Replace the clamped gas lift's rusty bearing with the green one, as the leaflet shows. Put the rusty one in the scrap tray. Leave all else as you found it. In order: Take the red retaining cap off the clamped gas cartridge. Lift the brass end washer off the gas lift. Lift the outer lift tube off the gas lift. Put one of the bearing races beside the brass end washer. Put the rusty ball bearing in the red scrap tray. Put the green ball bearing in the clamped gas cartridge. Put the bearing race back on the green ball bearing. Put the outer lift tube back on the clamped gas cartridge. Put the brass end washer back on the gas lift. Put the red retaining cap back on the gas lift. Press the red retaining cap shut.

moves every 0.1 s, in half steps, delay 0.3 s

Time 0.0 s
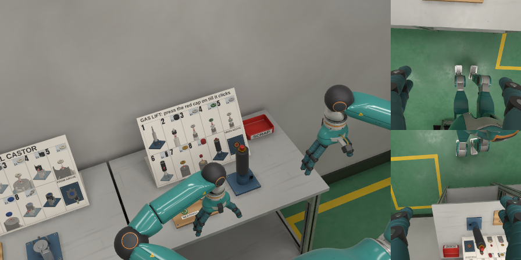C543 R577746477499600500407499464126t500425646i512574647m488574647e643721463 L494801467500600501594500535126t500575645i512426647m488426647e436757422

hold
B504499500
B514496500
B528493501
B541489501
B551487501
B557485501
B558485501
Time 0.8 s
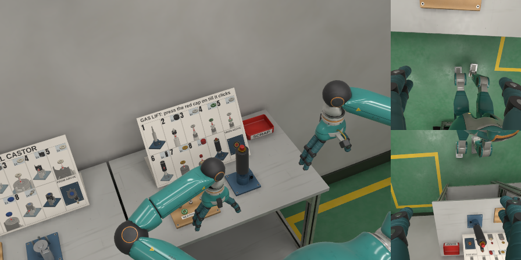C543 R576746488499600501407499464126t500425646i512574647m488574647e642721474 L493801477500600501593500535126t500575645i512426647m488426647e434757432

B555486501
B549487501
B540490501
B527493501
B513497501
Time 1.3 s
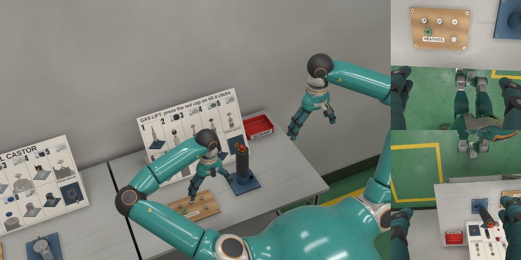C543 R573746517499600500407499464126t500425646i512574647m488574647e639721499 L489801506500600500593500536126t500575645i512426647m488426647e431757457

hold
hold
hold
hold
hold
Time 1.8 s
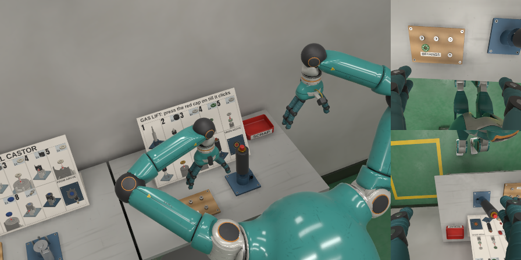C543 R571746526499600500407499464126t500425646i512574647m488574647e637721512 L487801515500600501593500536126t500575645i512426647m488426647e430757470

hold
hold
hold
hold
hold
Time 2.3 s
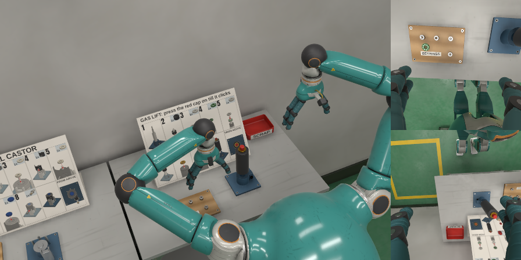C543 R571746526499600500407499464126t500425646i512574647m488574647e637721512 L488801515500600501593500536126t500575645i512426647m488426647e430757470

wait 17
R503498499502500501500
R504496500
R507494500503502502500
R509492501505502503500e512498488
R512490500507502504500e515496483
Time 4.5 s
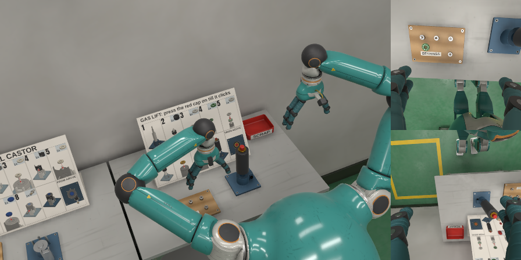C543 R571746527499600501407499464126t500425646i512574647m488574647e638721512 L487801515500600501593500536126t500575645i512426647m488426647e430757470

R513488501506502506500e516498484
R514488499506504506500e519498483
R516486500508504507500e522500483
R519484500509504508500e525500482
R523484500509504508500e526502480
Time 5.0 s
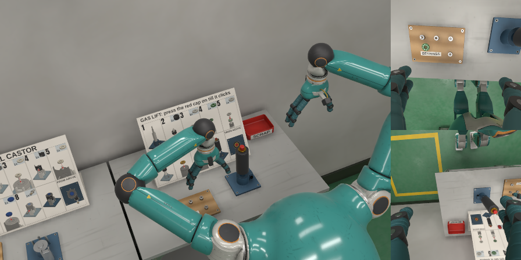C543 R574743527495600506406497465126t500425646i512574647m488574647e642720508 L487801515500600501593500536126t500575645i512426647m488426647e430757470

R523482500509504508500e528504477
R524482498511502509500e529506478
R526480499512502512500e532508477
R529482498512504512500e535512476
R531482499512504512500e537514477
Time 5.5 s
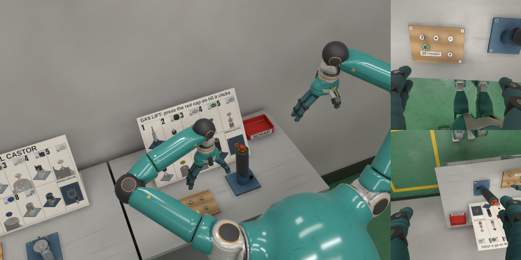C543 R580739527488598515405493468126t500425646i512574647m488574647e649721503 L487801515500600501593500536126t500575645i512426647m488426647e430757470

R529482498511502513500e536516479
R530482497510500515500e537520480
R532484498511500513500e536524482
R532486498512500514500e537526485
R529486498511500516500e536528486
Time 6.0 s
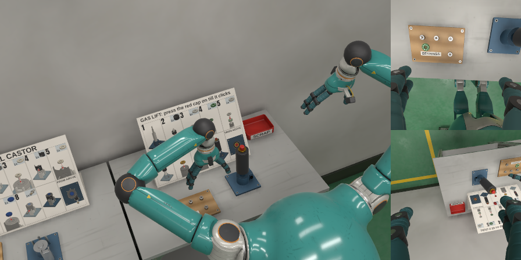C543 R587734527476594525406485469126t500425646i512574647m488574647e659725497 L487801515500600501593500536126t500575645i512426647m488426647e430757470

R527486497510498518500e535530488
R526490499511496516500e535532493
R524490498511496516500e532534498
R520492498510494515500e527534502
R517492499510492515500e525536505
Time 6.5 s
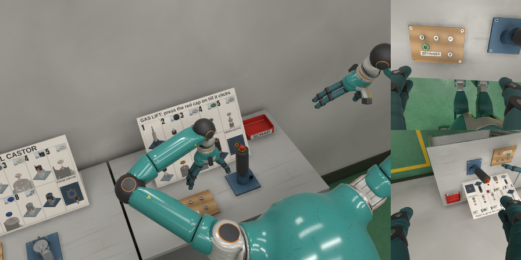C543 R595730526462586534410474466126t500425646i512574647m488574647e669733494 L487801515500600501593500536126t500575645i512426647m488426647e430757470

R514492496510490515500e523536509
R509492496510490515500e521534512
R505494496510490515500e517534515
R500494496511488513500e514532520
R496494495512486512500e509530524
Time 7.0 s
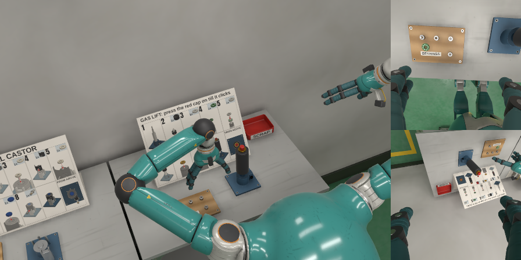C543 R599727526447576539417465457126t500425646i512574647m488574647e676743496 L487801515500600501593500536126t500575645i512426647m488426647e430757470

R491492492512484512500e505526526
R487492490513484510500e501522526
R484490488514484508500e497516528
R480490486512482507500e495512527
R478490482513482505500e492508530
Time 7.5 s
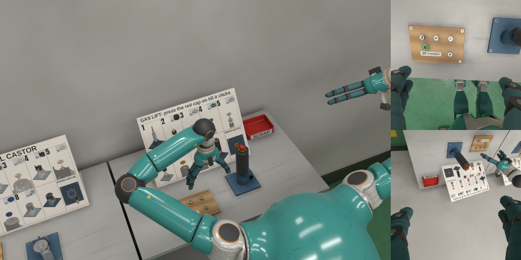C543 R598726524435565539427460444126t500425646i512574647m488574647e678750501 L487801515500600501593500536126t500575645i512426647m488426647e430757470

R474488480515482506500e488504532
R472488477516482505500e486500531
R471488474515482502500e484496528
R467492478513482498500e481490528
R454508503501484491500e470482538
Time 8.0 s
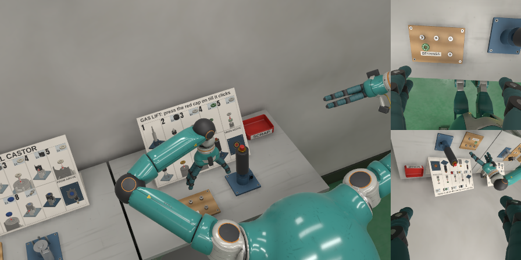C543 R592722519424555535441465427126t500425646i512574647m488574647e675753511 L487801515500600501593500536126t500575645i512426647m488426647e430757470

R442530535485488482500e458480552
R436548557478492475500e450478554
R437558556478496471500e447478550
R439560548479498469500e445478546
R442562540481498470500e445480542
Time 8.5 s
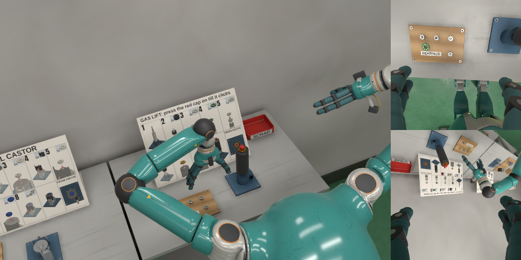C543 R580725521425562524449469419126t500425646i512574647m488574647e666748523 L488801515500600501593500536126t500575645i512426647m488426647e430757470

R446564536483498469500e447482538
R451566532488498470500e448482532
R457566526488500470500e449484528
R463562523490500471500e452484523
R468558518493500473500e454484519
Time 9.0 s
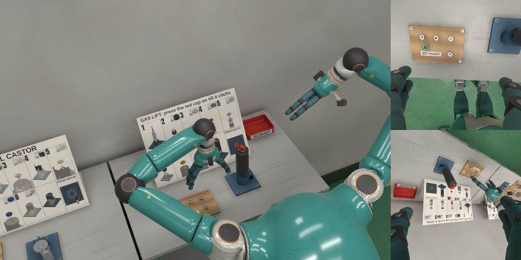C543 R564743532446584509442471424126t500425646i512574647m488574647e651742534 L487801516500600501593500536126t500575645i512426647m488426647e430757470

R472558516495500474500e455486517
R477554515495500474500e456488516
R483550513496502475500e461488512
R487546511500502477500e464488509
R489540510499500478500e467490508
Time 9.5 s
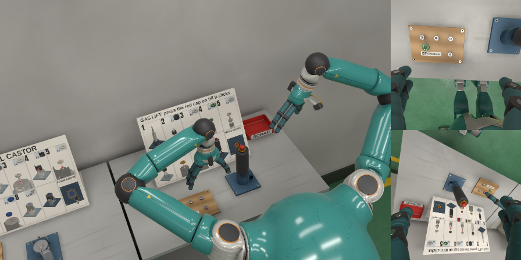C543 R556760538471596501436481425126t500425646i512574647m488574647e638739539 L488801515500600501593500536126t500575645i512426647m488426647e430757470

R491534507499500483500e471492506
R493532508500502484500e475494504
R496526507501502487500e477494503
R497520505500500488500e483494501
R498516503501500491500
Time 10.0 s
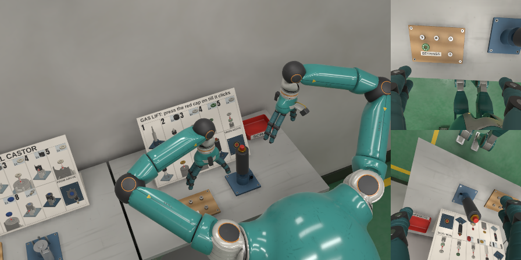C543 R553771540490600500433493426126t500425646i512574647m488574647e629736541 L487801515500600500593500536126t500575645i512426647m488426647e430757470

R499514502500500493500
R499508502
hold
hold
Rt500501500i500499500m500499500 Lt500499500i500501500m500501500
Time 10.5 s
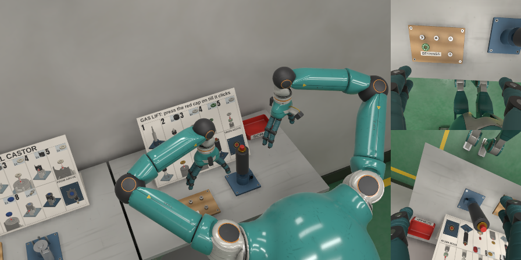C543 R552776542500600500432500427126t500425646i512574647m488574647e625735542 L487801515500600501593500536126t500575645i512426647m488426647e430757470

R493504500t500509500i500491500m500491500 L496498502t500491500i500509500m500509500
R485508503t500512500i500488500m500488500 L491496504t500488500i500512500m500512500
R475512504501502498500t500511500i500489500m500489500 L485494505t500489500i500511500m500511500
R468514507t500508499i500490499m500490499 L484492507t500492500i500511500m500511500
R461518507500500500500t500506500i500489500m500489500 L482490508t500493500i500511500m500511500
R458520508t500506500i500489500m500489500 L479488508t500494500i500511500m500511500
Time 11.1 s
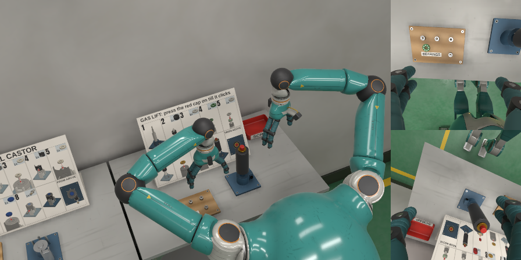C543 R550777542500600500432500427111t500435646i512563647m488563647e622736542 L486801516500600501593500536112t500565646i512436647m488436647e429757469

R458520508t500506500i500488500m500488500 L476486509t500494500i500511500m500511500
R456520507t500507500i500489496m500489496 L475486511t500494499i500511496m500511496
R455520509t500508499i500489491m500489491 L472486512t500493499i500511492m500511492
R455520509t500508500i500487485m500487485 L472484512t500492500i500513486m500513486
R456520507t500509497i500488488m500488488e460502502 L475486511t500491497i500512487m500512487
